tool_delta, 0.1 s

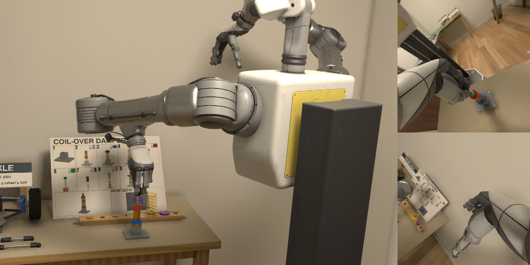R 104 150 1878, 0 100 0, -65 0 76, 104, tips 9 -10 133, 25 112 135, 7 113 135, -11 113 131. L -166 574 1686, 1 100 1, -48 -1 88, 2, tips 17 -43 133, 26 -61 136, 6 -60 134, -11 -47 60. Base. Camera 734, 1 21 98, 100 -6 0

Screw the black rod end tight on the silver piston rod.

R500501500500500500500t500500500 L500500507501501527498t501484494i498509496m500506498r500500500 B500500500
